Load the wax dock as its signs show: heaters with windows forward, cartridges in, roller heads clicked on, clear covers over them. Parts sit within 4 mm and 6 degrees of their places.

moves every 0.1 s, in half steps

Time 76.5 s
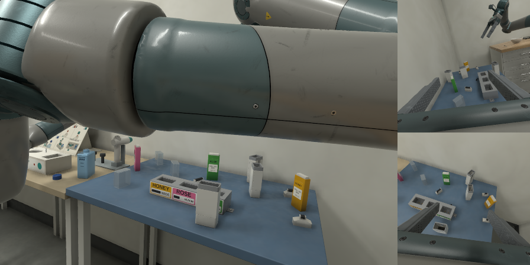C508 R536503398517573566597499476128e568494293 L432521491594509467466510406128e334548442

R498498499 L498498499
Re501498498
Re501486493
Re500480490
Re500480490
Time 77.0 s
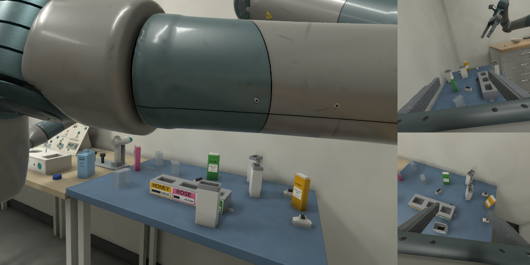C508 R536503398517573566597499476128e568492292 L432521491594509467466510406128e334548442

Re499480489 L497498498e504500501
R497498498 Le502500501
Re498484490 Le502500501
hold
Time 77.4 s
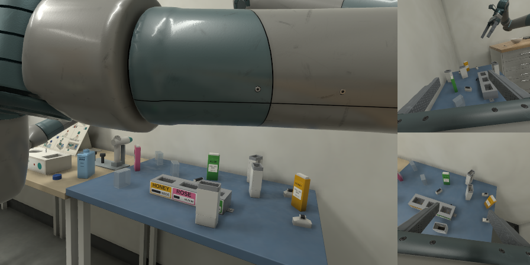C508 R536503398517573566597499476128e567489290 L432521491594509467466510406128e334548442

Re496484492
hold
Re498484493 Le503498500
hold
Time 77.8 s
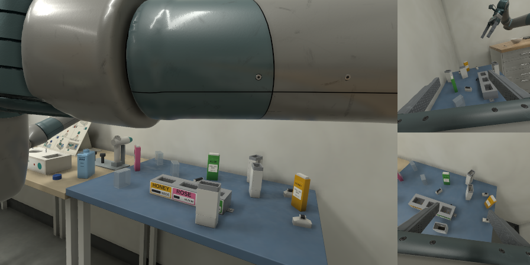C508 R536503398517573566597499476128e567487288 L432521491594509467466510406128e334548442

Re497488495
hold
Re497488498
hold
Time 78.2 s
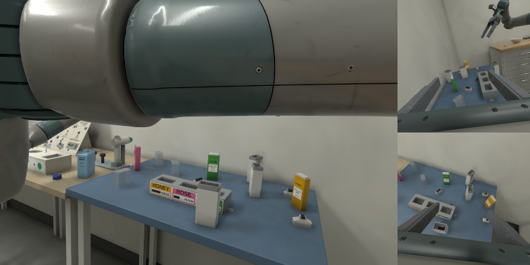C508 R536503398517573566597499476128e566485287 L432521491594509467466510406128e334548442

Re497488498
hold
Re497488495
hold
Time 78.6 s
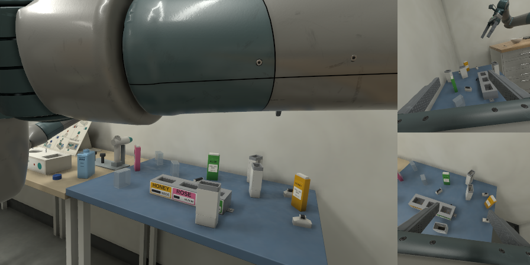C508 R536503398517573566597499476128e566483286 L432521491594509467466510406128e334548442

hold
Re497488498
hold
hold
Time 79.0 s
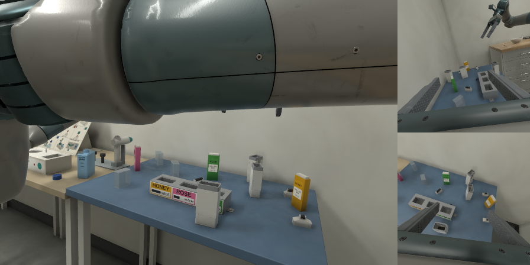C508 R536503398517573566597499476128e566482285 L432521491594509467466510406128e334548442

Re497486500
hold
Re497484498
hold
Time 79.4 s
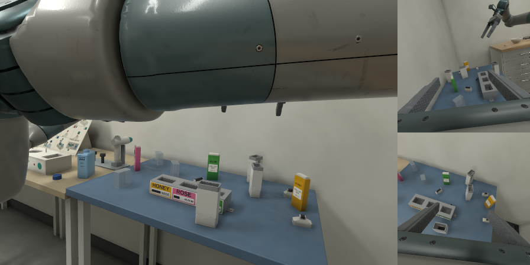C508 R536503398517574566597499476128e565480284 L432521491594509467466510406128e334548442

Re497486498
hold
Re497484498
hold
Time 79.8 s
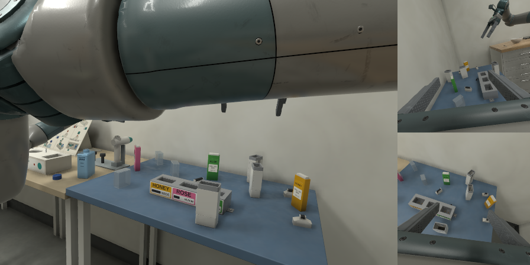C508 R536503398517573566597499476128e565478283 L432521491594509467466510406128e334548442

Re497482495
hold
Re495480496
Re495480496
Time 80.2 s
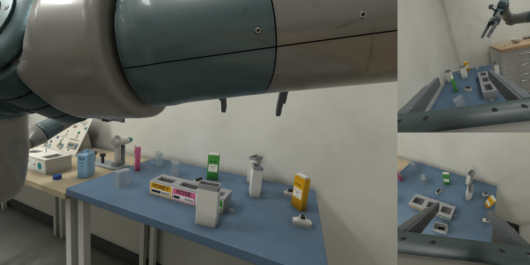C508 R536503398517573566597499476128e564476282 L432521491594509467466510406128e334548442

hold
hold
hold
R499500504500500500460
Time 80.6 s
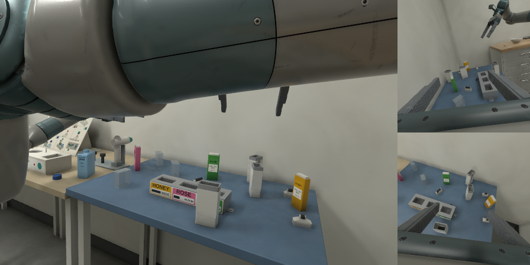C508 R536503398517573566597499476128e564475281 L432521491594509467466510406128e334548442

R504508527500502500460
R512518553501506498460
R517528581503510500465e502440568
R521534596503514500500
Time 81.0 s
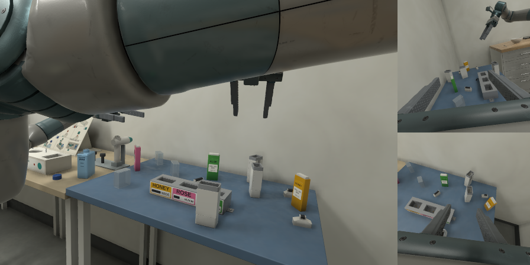C508 R538506406520573565596499473057e564468287 L432521491594509467466510406128e334548442

R523540608503516500500
R528542615504518498500
R530546619507520498500
R530546619507522498500e494482636
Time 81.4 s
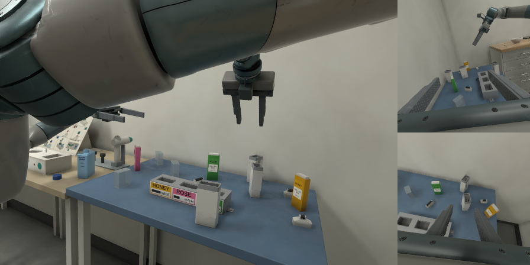C508 R543514426527572564593499462057e563457307 L432521491594509467466510406128e334548442

R532548617506522499500e496518640
R534548617506524499500e495536637
R536552616506524499500
R536552616505524497500
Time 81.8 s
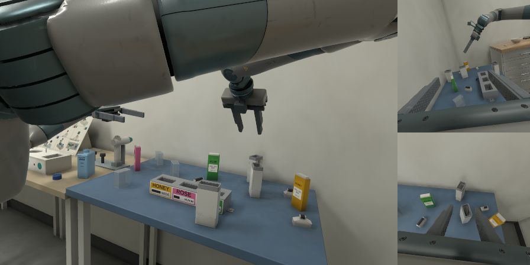C508 R549523447536571561586499450057e562460330 L432521491594509467466510406128e334548442

R534554614505524497500
R535554613505524497500e460524630
R538558610505522497500e457528622
R540562607505520497500e453536616
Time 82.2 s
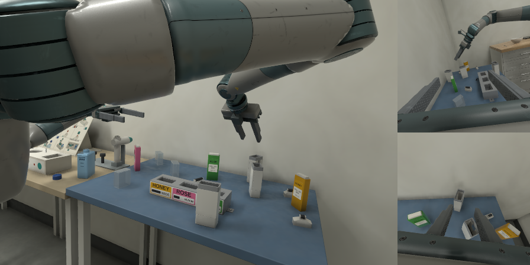C508 R556534467545569556578499438057e556464353 L431521491594509467466510406128e334548442

R541564599504518498500e451548612
R540564591504518498500e452556602
R537558573504514498500e459554580
R532554553504510498500e467550561
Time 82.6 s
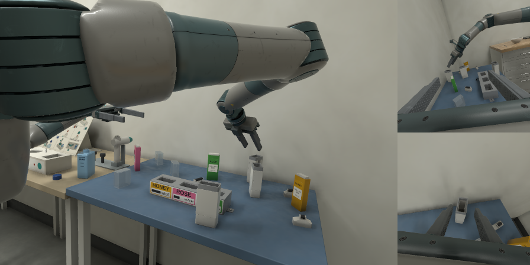C508 R563546484552568552571500430057e548472370 L431521491594509467466510406128e334548442

R523536532
hold
hold
hold
